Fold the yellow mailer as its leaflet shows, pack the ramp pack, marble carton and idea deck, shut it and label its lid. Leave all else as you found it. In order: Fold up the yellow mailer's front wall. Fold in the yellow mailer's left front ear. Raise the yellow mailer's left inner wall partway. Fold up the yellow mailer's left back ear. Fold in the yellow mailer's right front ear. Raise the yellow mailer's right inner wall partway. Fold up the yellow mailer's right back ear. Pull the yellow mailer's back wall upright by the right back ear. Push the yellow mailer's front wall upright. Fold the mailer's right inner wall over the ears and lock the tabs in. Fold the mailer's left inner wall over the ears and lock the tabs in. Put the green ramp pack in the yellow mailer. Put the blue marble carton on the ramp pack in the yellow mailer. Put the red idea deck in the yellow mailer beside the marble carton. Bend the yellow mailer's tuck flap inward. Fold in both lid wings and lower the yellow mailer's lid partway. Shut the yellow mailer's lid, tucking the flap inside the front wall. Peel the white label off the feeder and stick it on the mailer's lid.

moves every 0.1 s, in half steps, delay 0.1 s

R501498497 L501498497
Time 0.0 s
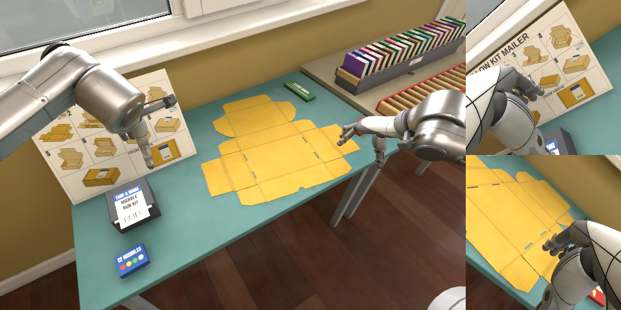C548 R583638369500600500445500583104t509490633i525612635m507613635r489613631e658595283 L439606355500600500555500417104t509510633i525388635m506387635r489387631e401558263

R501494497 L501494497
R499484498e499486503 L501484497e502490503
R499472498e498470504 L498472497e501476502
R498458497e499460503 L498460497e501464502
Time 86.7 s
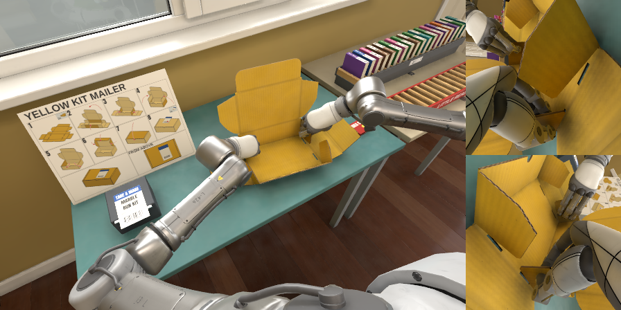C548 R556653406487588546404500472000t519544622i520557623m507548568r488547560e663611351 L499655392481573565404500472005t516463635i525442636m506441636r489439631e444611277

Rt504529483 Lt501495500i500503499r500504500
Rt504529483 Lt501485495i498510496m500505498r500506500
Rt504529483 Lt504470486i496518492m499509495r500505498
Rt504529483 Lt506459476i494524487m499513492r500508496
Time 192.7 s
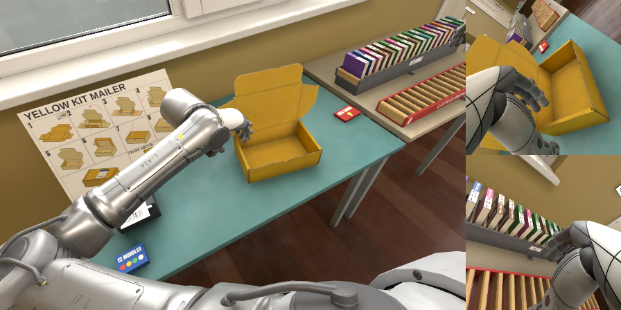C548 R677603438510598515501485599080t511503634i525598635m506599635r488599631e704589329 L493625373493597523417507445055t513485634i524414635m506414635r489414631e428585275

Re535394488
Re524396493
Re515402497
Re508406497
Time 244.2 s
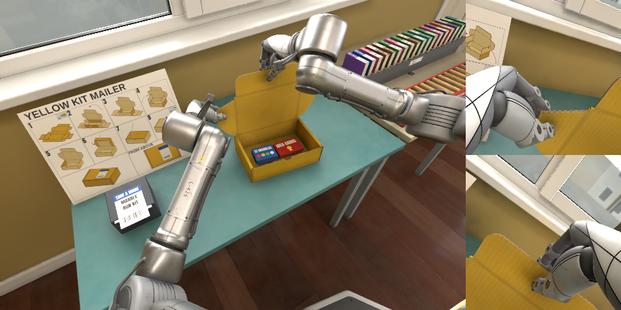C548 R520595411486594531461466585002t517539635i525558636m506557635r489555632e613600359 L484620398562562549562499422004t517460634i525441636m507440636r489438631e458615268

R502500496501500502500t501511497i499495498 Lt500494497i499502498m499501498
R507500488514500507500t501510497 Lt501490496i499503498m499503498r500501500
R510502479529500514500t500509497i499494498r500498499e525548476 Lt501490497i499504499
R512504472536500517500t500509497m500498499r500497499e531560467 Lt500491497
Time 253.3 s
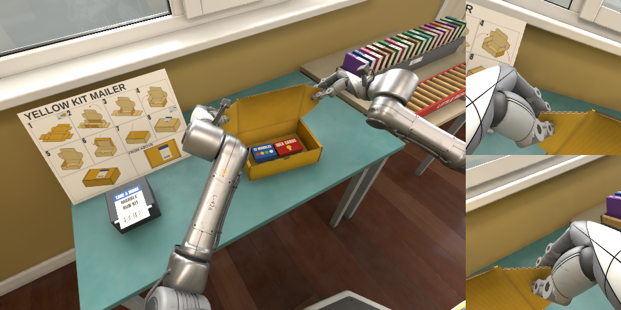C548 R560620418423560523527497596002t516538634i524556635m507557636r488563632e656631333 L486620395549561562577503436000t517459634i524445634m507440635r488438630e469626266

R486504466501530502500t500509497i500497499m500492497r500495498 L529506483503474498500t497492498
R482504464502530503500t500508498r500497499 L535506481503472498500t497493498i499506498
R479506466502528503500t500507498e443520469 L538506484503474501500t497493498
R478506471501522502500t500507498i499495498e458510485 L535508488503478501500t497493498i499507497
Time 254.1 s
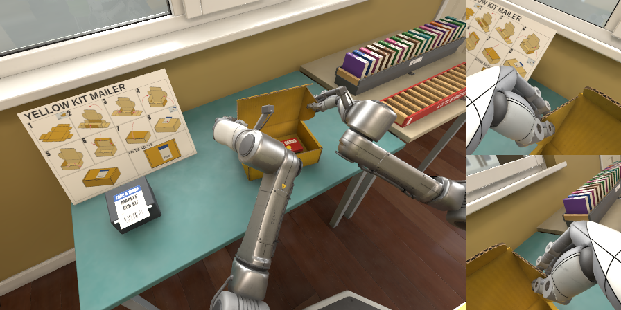C548 R555622406438556554564496577000t517539634i525557635m507555636r488559630e634640320 L497622389522556580596504471000t517459634i525441635m507444634r488438630e496641268

R490528468513500505500t500508497 L524528479512500504500t497491497m500501500
R497532471513496505500t500508498 L516532477513502505500t497491497m500501499
R499536474515496504500t499507498 L513536479515504504500t497491497i498512496e503514444
R503546476517494503500t499507498i498490497 L510544479518506505500t497491497e500512440
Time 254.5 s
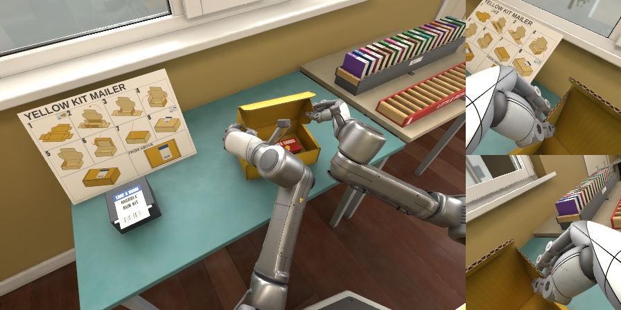C548 R554626401440549563569491572003t517540634i525560636m506557637r488559630e634643313 L501626385515549586597509478004t517460634i525437637m507443635r488438630e503645260

R504552478518494505500t500508498 L507548478519506506500t497491497e503512437
R507552478518494505500t500508498 L506550477519506506500t497491497
R508540483514494503500t500508498 L506538481515506504500t498492498m500501500
R503524491t500509497 L506522491t498492498i498512496
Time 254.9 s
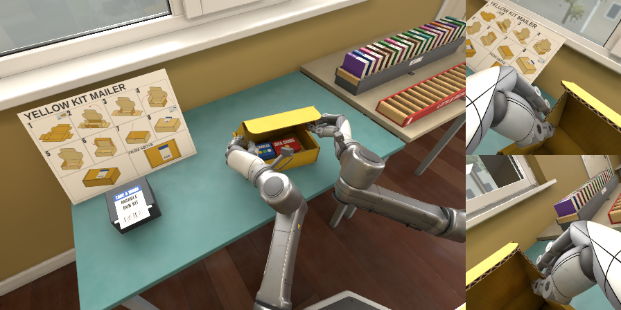C548 R555634396438538569568483571005t517538634i525561636m506557637r488559630e642646306 L501634380515538591596517478003t517459634i525438636m507443634r488438630e504648248

R499510496501494502500t500509497e516498506 Lt498492498
R501504497t500509497 Lt498492497
Rt500509498i498489496 Lt498491497
Rt500509498 Lt498491497
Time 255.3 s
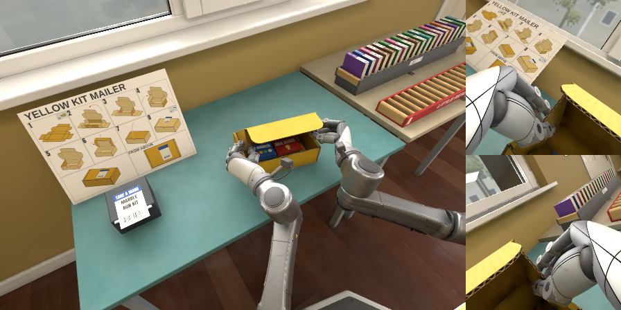C548 R556636395436534569568482571005t516538634i525561636m506557636r488559630e645646306 L502637379515535592596518477003t517459634i525438636m507443634r488438630e505648245

Rt500505499i499494498m500497499 Lt498491497
Rt500501500i501500500m500499500 Lt498491497
Rt500500499i500501500m500501500r500501500 Lt498491497
R499500498 Lt498492498
Rt500499499i499500499m500501499r500502500 Lt498492498
Ri500500499m500501499r500502500 Lt498492498
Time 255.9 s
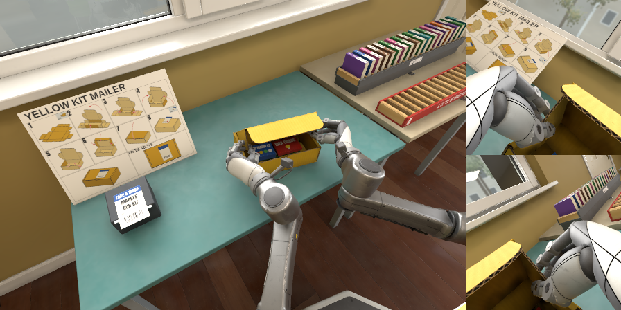C548 R556637395436535568567482572008t516536634i525563637m506558637r488560630e646646306 L502637379515535592596518477003t517460634i525438636m507443634r488438630e505648245

Rt499495500i500504499m500505499r500505500 Lt498492497
Rt499492500i500509499m500512499r500509501 Lt498492497
Rt498489501i499512499m500515500r500511501 Lt498492497i499512495
Rt498489501i499514499m500514500r500512500 Lt498492498i498513495
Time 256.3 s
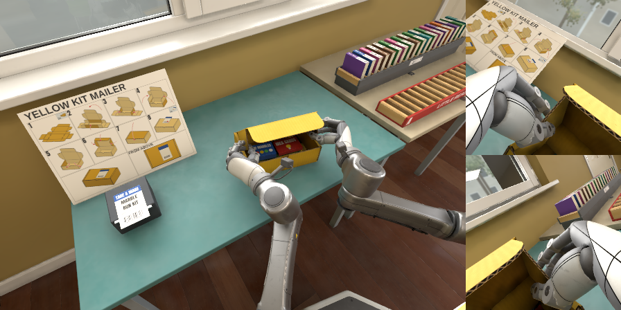C548 R556637395435535568566482573019t515532633i525569635m507564635r488566631e646646306 L502637379516535592596518477002t517459634i525439636m507443635r488438630e505648245

Rt498489500i500510500m500511500r500511500 Lt499492498i498511496
Rt498490500i501507501m500509500r500511500 Lt499492498
Rt499494500i501503501 Lt499492497i498512495
Rt500498500i500501500 Lt499492497
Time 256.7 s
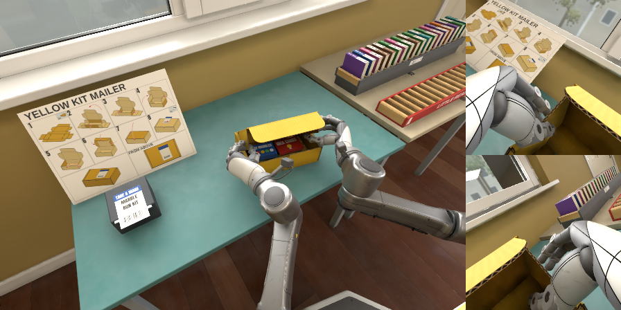C548 R556637395435535568566482573048t513518634i525583635m507581636r488581631e646646306 L502637379516535592596518477002t517460634i525439636m507443634r488438630e505648245

Rt500501500 Lt499492498
Rt500502500 Lt499492498i498511496
Rt500502500 Lt499491498
Lt499491498i498512496
Lt499492497
R502498499 Lt499492497
R502496499 Lt499492498i498511496
Lt499492498
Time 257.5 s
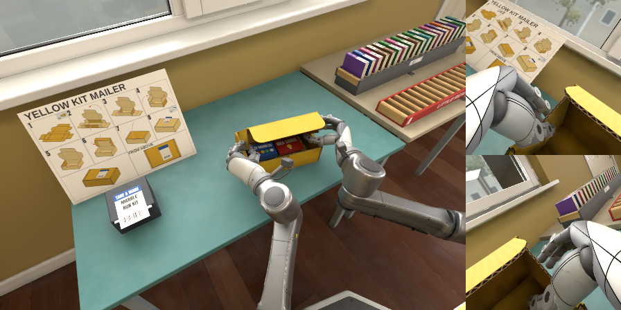C548 R556637395435535568566482573050t513517634i525584635m507584636r488584631e646646306 L502637379516535592596518477002t517460634i525440636m507444634r488438630e505648245

Lt499492498
Lt499491497i498512495
R504496485 Lt499491497
R512494458 Lt499491497i499511495
R521492442501500494500 Lt499491497i499510496
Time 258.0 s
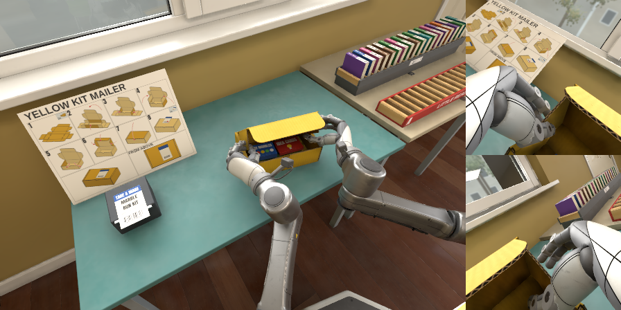C548 R556636394435535568566482573050t513517634i525584635m507584636r488584631e646646305 L502637379516535592596518477002t517460634i524440636m507444634r488438630e505648245

R524490447505500487500e526504475 Lt499491497
R522490465509500477500e527498496 Lt499492497
R523490487512500468500 Lt500492498i498511496
R520488501514500464500 Lt500492498
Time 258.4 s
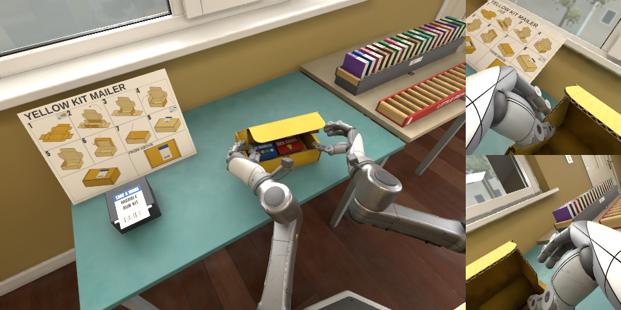C548 R561635384439539569564474572050t513517634i525584635m507584636r488584631e651648299 L502637379516535592596518477002t517460634i525440636m507444634r488438630e505648245

R519486506513500462500 Lt500491498
R519488506513498462500 Lt500491498
R521488505513498462500e525486529 Lt500491498
R521488505514500464500e526484531 Lt500491497
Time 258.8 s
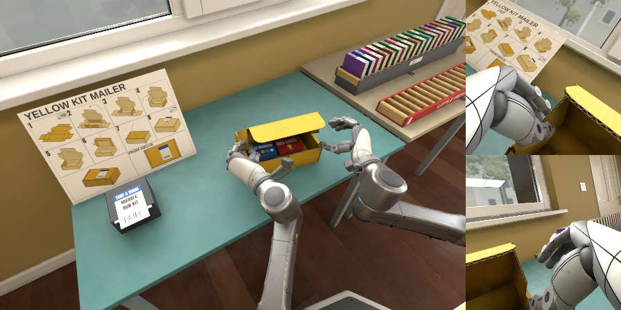C548 R565633385450547573554451569050t513517634i525584635m507584636r488584631e655646303 L502637379516535592596518477002t517460635i526440636m507444634r488438630e505648245

R518488505514500464500 Lt500491497
R518488505513498462500 Lt500492497
R516486506510496462500 Lt500492497
R516482506508496463500 Lt500492498
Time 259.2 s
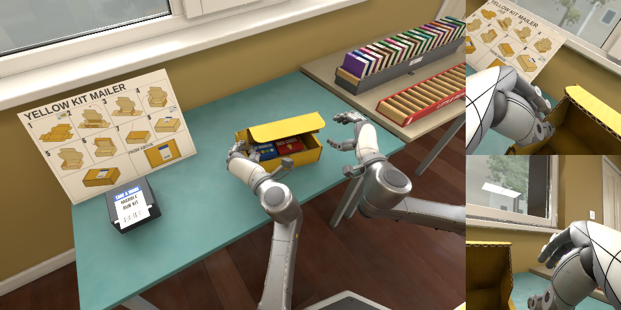C548 R570631387464552577537432563050t513517634i525584635m507584636r488584631e660643309 L502637379516535592596518477002t517459634i526439636m507444634r488438630e505648245

R514478507506496462500e524480535 Lt500492498
R512472507503492462500 Lt500492498
R508466509498490462500 Lt500491497
R504460509492488464500
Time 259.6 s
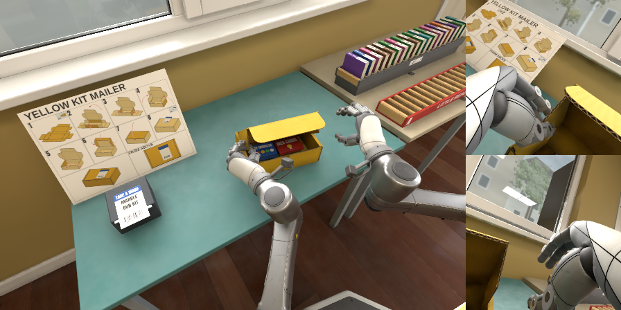C548 R573627388476557579514422561050t513517634i525584635m507584636r488584631e665639316 L502637379516535592596518477002t517460634i526440636m507444634r488438630e505648245

R495450511486486469500
R488444511478484474500e490468563
R482442510472482480500e476464572
R473444506469482483500e463462574
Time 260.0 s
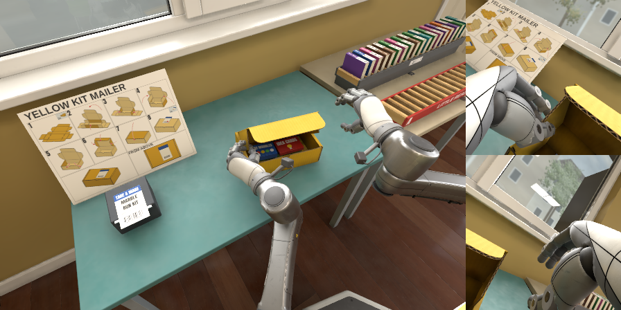C548 R572618391483569570489428568050t513517634i525584635m507584636r488584631e665633326 L502637379516535592596518477002t517459634i526440636m507444634r488438630e505648245

R462446504467482484500e446460573
R443452498468482485500e426458570
R421462491472482488500e407460563
R405472485476484490500e397464551 Li497511496m500499501
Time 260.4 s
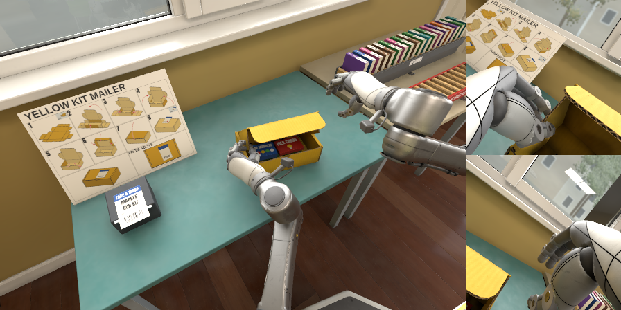C548 R564608391484585550472447580050t513517634i525584635m507584636r488584631e654625341 L502637379516535592596518477002t517459634i526440636m507444634r488438630e505648245

R394486480477486491500e393470534
R389492476481486494500e394472522 Li498512496m500501499
R389494476484486494500e398472514
R398500478485488496500e412474509
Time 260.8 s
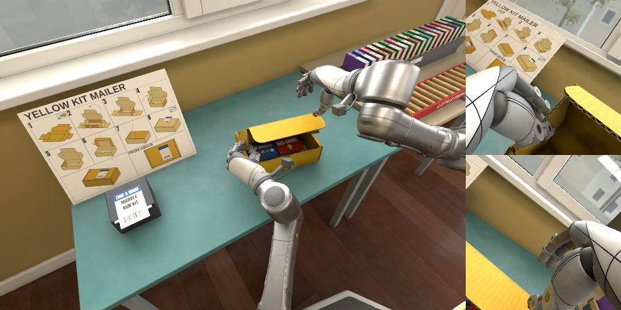C548 R543605387486593533459464584050t513517634i525584635m507584636r488584631e632618349 L502637379516535592596518477002t517460634i525440636m507443635r488438630e505648245

R409510480489492498500e435466515
R425520483493494500500e463462520
R445526487e482468520
R464524490e493480514
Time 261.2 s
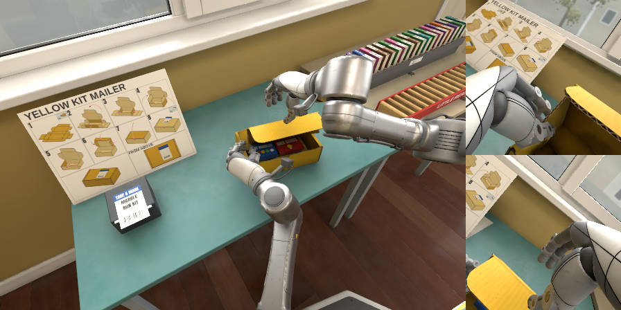C548 R523607382487596524453472584050t513517634i525584635m507584636r488584631e618611352 L502637379516535592596518477002t517460634i526440636m507444634r488438630e505648245

hold
hold
hold
R502500499500500500500
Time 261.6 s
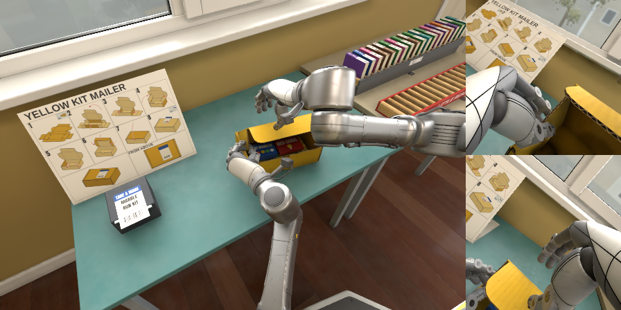C548 R518610381486596524452472584050t513517634i525584635m507584636r488584631e616608354 L502637379516535592596518477002t517460634i526440636m507444634r488438630e505648245

R504506499
R511518498
R513528498497502499500
R509536499496502498500
